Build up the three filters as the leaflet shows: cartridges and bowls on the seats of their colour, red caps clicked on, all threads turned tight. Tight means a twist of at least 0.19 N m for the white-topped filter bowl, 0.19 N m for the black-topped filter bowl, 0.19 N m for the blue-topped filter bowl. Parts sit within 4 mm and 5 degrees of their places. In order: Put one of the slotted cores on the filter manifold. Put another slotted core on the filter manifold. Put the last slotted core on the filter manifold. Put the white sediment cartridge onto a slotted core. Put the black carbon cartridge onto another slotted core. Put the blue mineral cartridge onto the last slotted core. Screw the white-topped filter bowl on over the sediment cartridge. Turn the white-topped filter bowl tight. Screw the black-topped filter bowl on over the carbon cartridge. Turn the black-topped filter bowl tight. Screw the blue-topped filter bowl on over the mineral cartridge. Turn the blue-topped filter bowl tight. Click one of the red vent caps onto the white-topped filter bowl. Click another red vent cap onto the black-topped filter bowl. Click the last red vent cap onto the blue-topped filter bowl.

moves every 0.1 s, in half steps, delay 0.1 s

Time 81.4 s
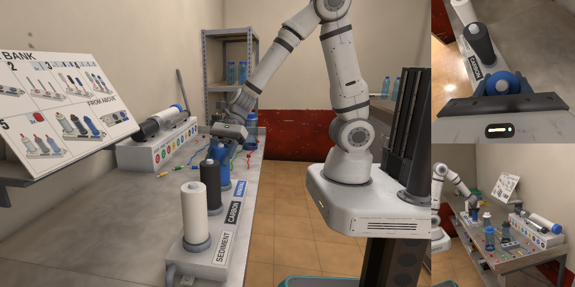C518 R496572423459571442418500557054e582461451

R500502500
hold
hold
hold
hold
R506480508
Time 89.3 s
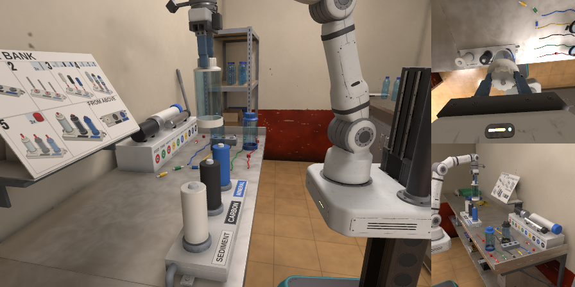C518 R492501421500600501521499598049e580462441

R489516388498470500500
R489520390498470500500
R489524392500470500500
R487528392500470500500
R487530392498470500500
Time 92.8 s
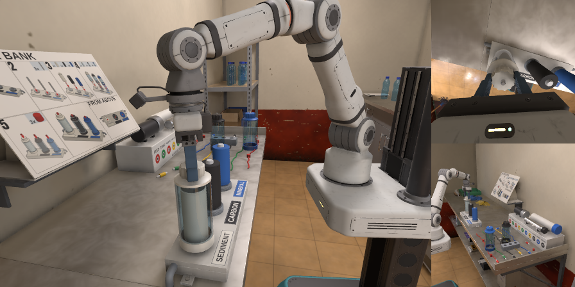C518 R485553364500600500496500600049e560477415

R500504500504614500500
R500504500504614500500
R500504500504614498500
R500504500504614498500
R500504500506614498500
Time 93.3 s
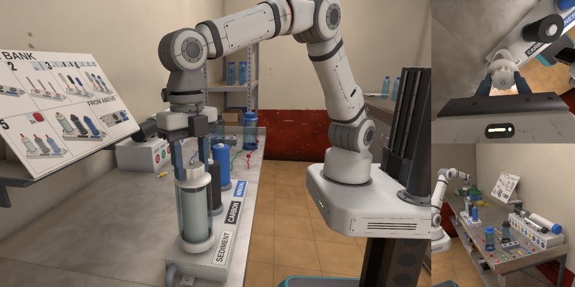C518 R485553364499600498584502555049e561477415

R500504500506614496500
R500504500504614496500
R500504500502614496500
R500504500502614496500
R500504500502614496500
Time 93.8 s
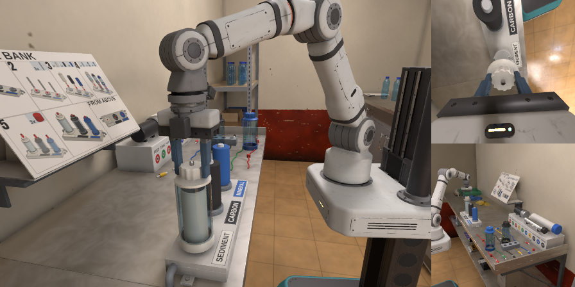C518 R485553364499600499590501456049e561477415

R500502500502614496500
R500502500502614496500
R500502500502614498500
R500502500502614498500
R500502500502614498500
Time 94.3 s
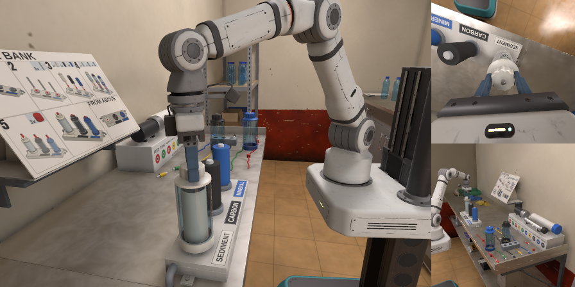C518 R485553364499600499508499400049e561477415

R500502500504614498500
R500502500504612498500
R500502500504612496500
R500502500504614496500
R500502500504614496500
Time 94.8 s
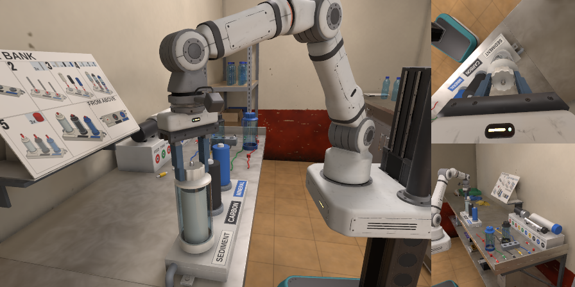C518 R485554364498600499418498443049e561477415

R500500500504612496500
R500500500502612496500
R502500500502612496500
R502500500502606496500
R502500500502568496500
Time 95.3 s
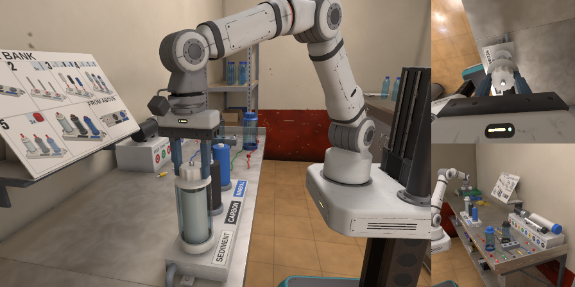C518 R485554364498600500409498542049e561477415

hold
R502500500500504496500
hold
R502500500500500496514
hold
hold
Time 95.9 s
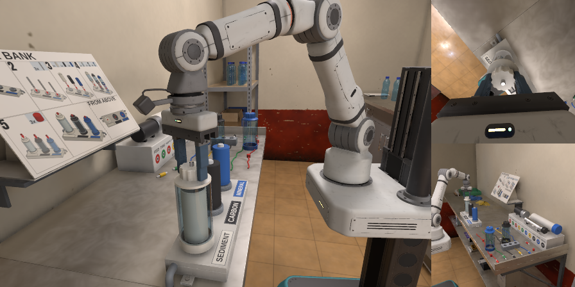C518 R485554364499600500426499567049e561477415

hold
hold
hold
R500500500500492500500
R500500500500454500500
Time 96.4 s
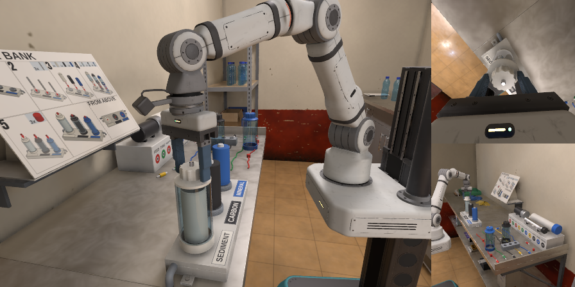C518 R485554364500600500426500567063e560477415

R500500500498412500500
R500500500498392500500
R500500502498388500500
R500500500498388500500
R500500500498388500500
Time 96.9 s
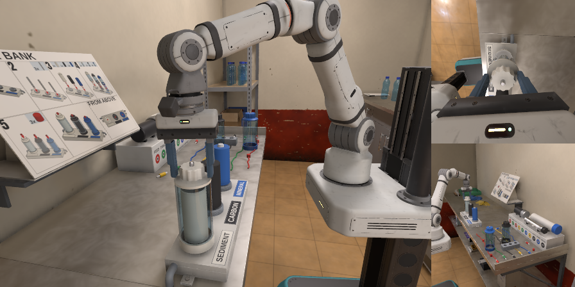C518 R485554364500600500400500499063e560477415

R502500500498386500500
R502500500498386500500
R500498500498388500500
R500498500498388500500
R500500500498388498500
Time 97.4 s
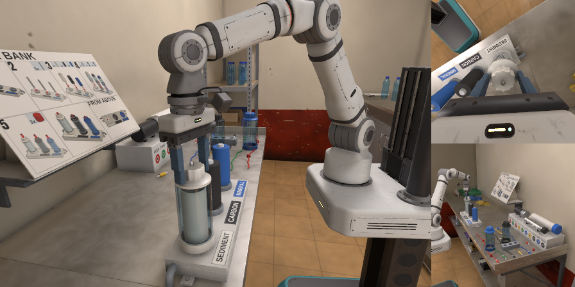C518 R485554364500600500450500414063e561477415

R500500500500388500500
R500500502498388500500
R502500500498386500500
R500500500498386500500
R500500500498388500500
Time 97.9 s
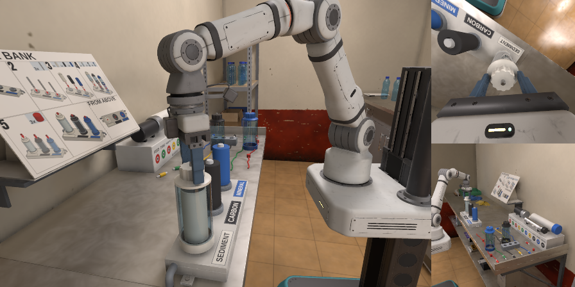C518 R485554364500600500549500413063e560477415

R500500500498388500500
R500498502498388500500
R500498500498388500500
R500500500498388500500
R500500500498386500500
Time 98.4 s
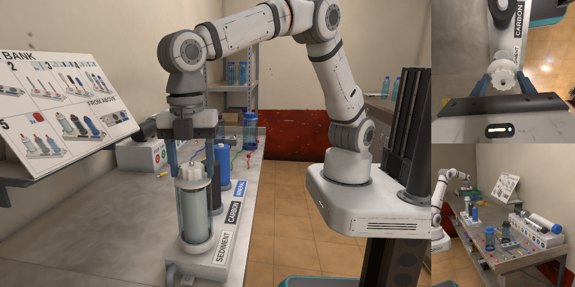C518 R485554364500600500599500487063e560477415

R500500500498386500500
R500500500498388500500
R500500500498388500500
R500500500498388500500
R500500500498388500500
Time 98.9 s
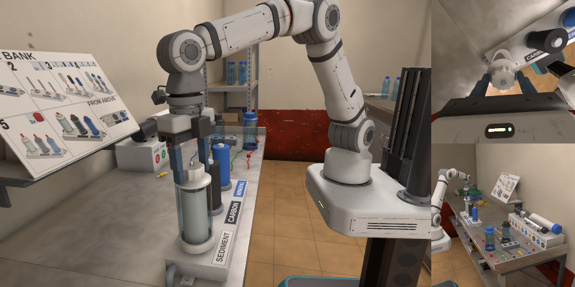C518 R485554364501600500562500578063e560478415

R500500500498386500500
R500498500498394500500
R502498500498434500500
R502500500498476500500
hold
